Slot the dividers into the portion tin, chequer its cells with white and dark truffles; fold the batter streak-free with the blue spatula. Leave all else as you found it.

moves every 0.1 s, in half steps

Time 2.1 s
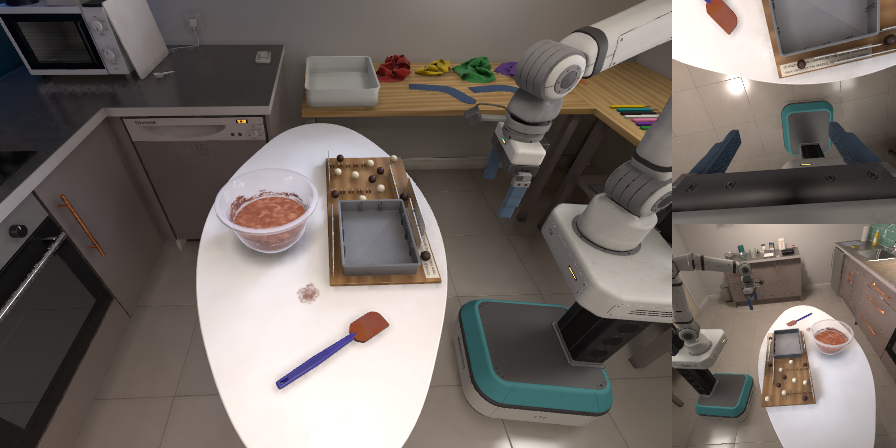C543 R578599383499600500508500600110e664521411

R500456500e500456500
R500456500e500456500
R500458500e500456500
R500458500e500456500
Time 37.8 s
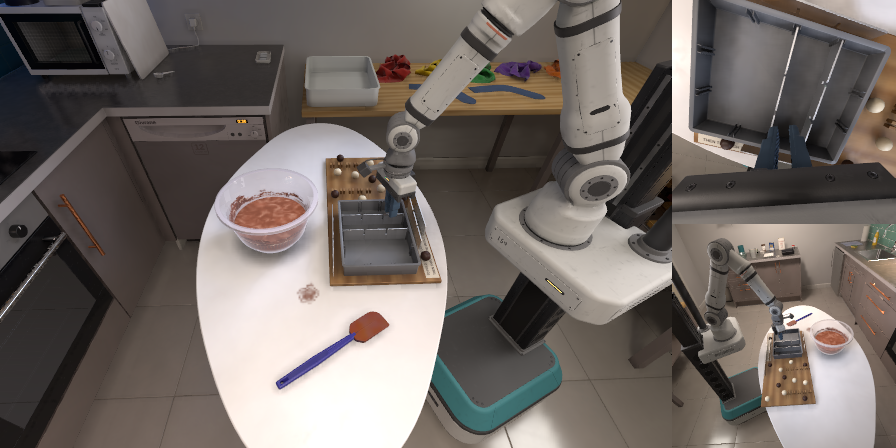C543 R537645422499600500456500590013e591513413

R533500525500436500500
R533502525500438500500
R533502525500438500500
R533502525500438500500
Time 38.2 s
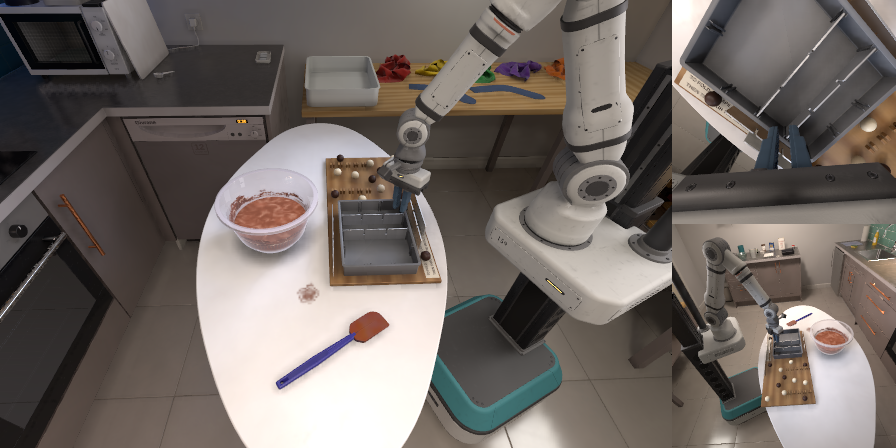C543 R543646427499600499421500562013e594511415

R533502525500438500500
R533502525500438500500
R533502525500438500500
R529502524502442501500
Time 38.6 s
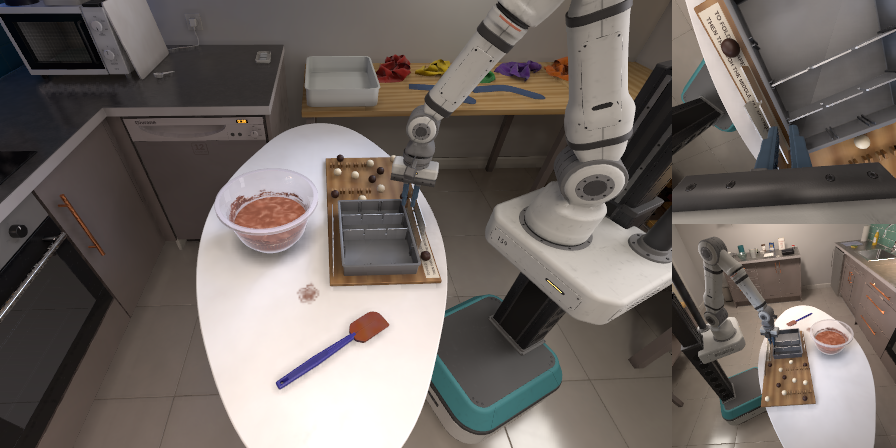C543 R550646432500600499403500523013e598510417

R526500520502450501500
R520500513501462498500
R513500510501476498500
R507500505500488500500
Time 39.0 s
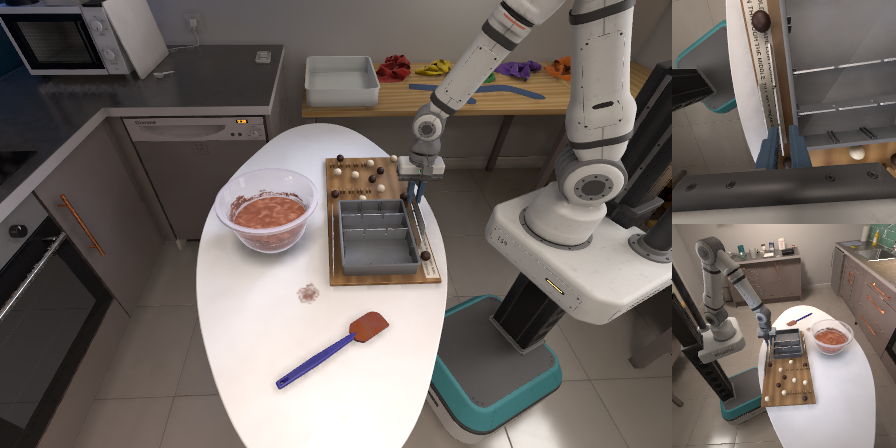C543 R553647435500600500400500499013e600509419

R502500501
hold
hold
R503508499
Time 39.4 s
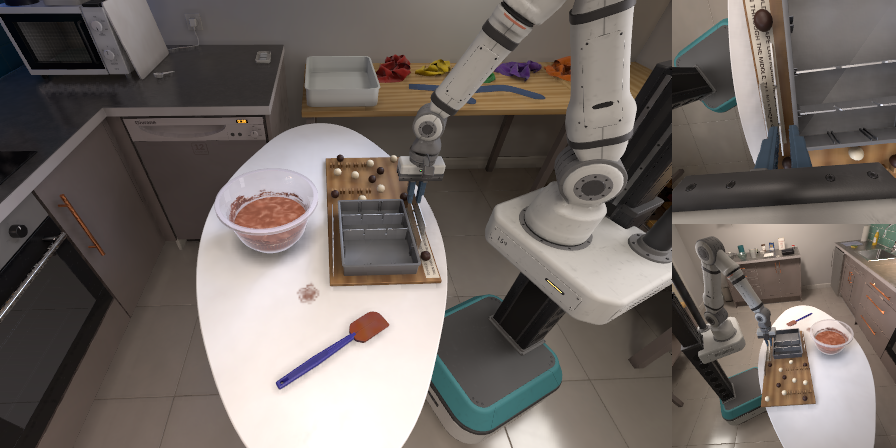C543 R554647435500600500400500498013e600509419

R506520496
R510536493
R509546491501500498500
R507550494
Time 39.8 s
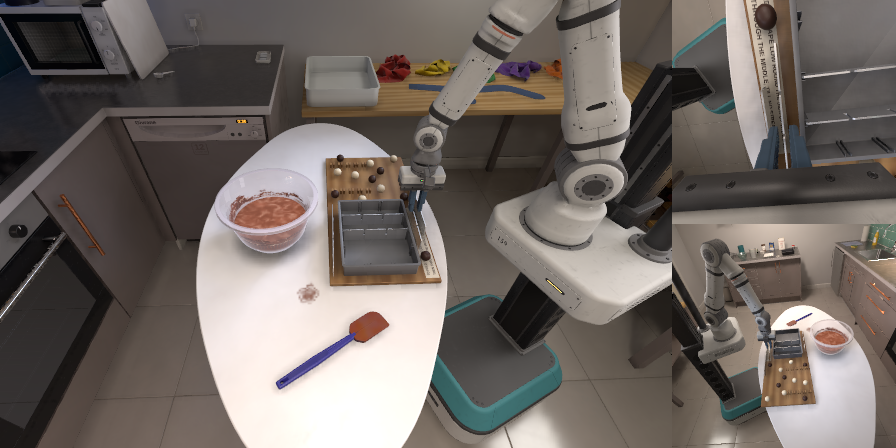C543 R555654433500600500400500498013e594512420

R503546499
R500536500
R500522500500500500488
R500510500
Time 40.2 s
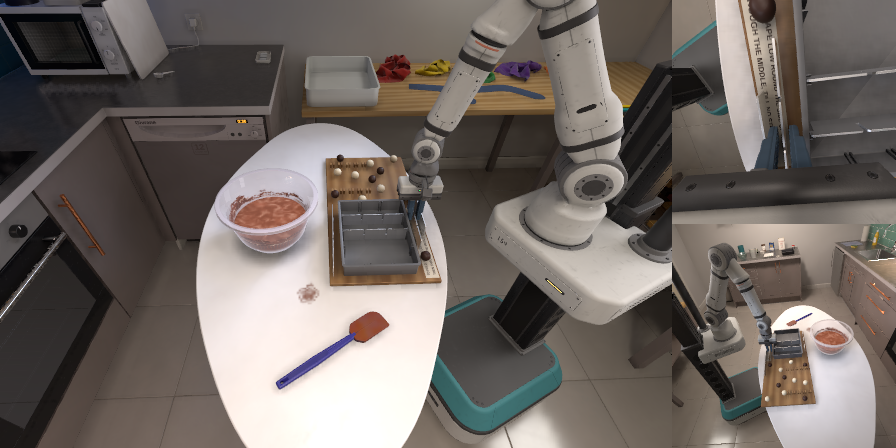C543 R555661433501600500400501498012e587516423

hold
hold
R500498500
R500484500
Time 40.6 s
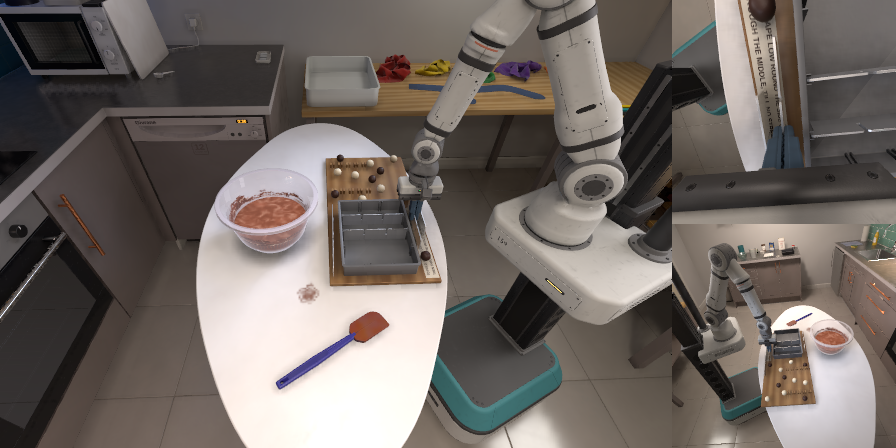C543 R555661434501600500400501498001e587516423

R500466500
R500436500
R497416497500504500500
R489426486500520500500
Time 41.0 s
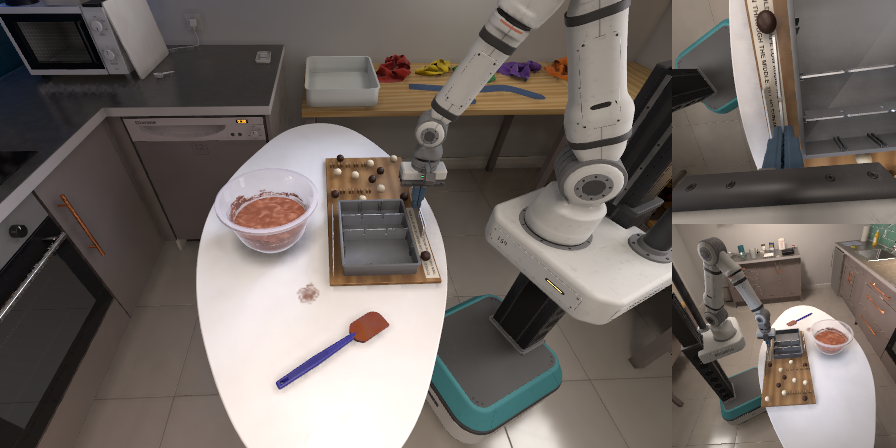C543 R555647433500600500400500500001e598510419

R479456473500538500500
R469486462500552500500
R465500456500560500500
R466506454500562500500
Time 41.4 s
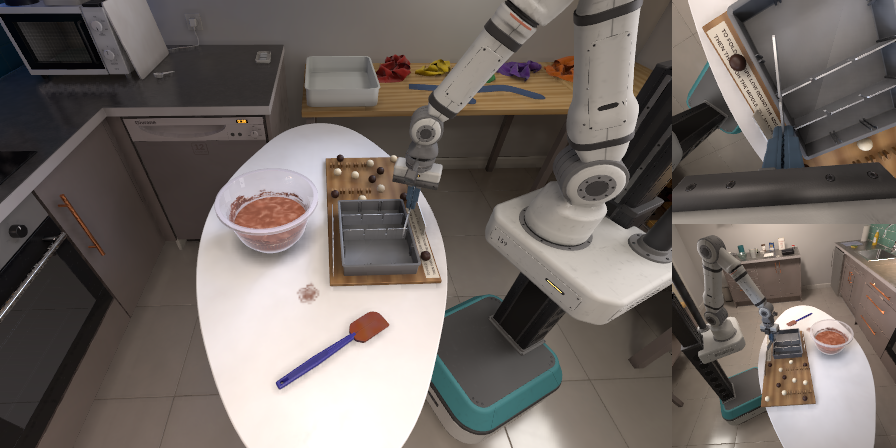C543 R549644425500600500407500537001e600509414

R465508456500564500500
R465508456500564500500
R465506456500564500500
R466506454500564500500
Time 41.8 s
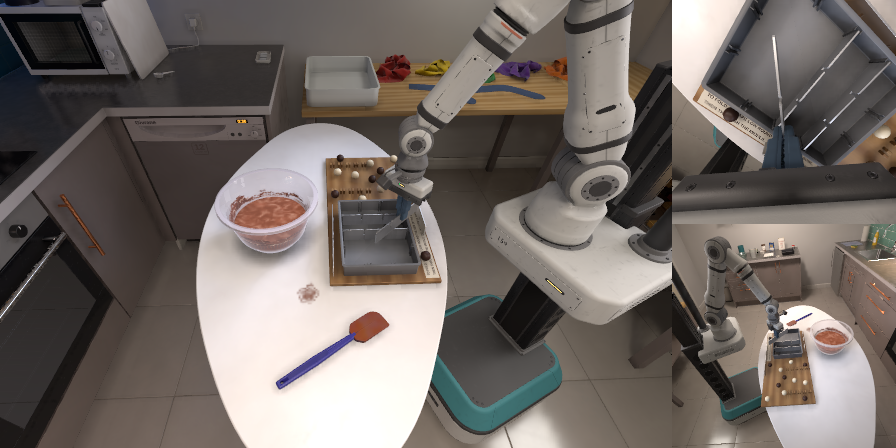C543 R542646416501600500433500574001e594511411

R466508454500564500500
R463508455500564500500
R465506456500562500500
R468504459500558500500
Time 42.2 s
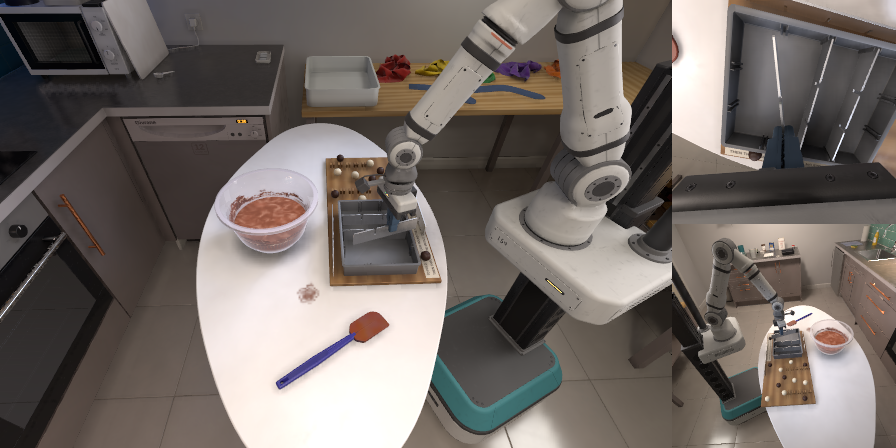C543 R534647407501600500471500596001e589513407

R472506464500552500500
R479504473499538502500
R488502484499522502500
R496500494500510500500
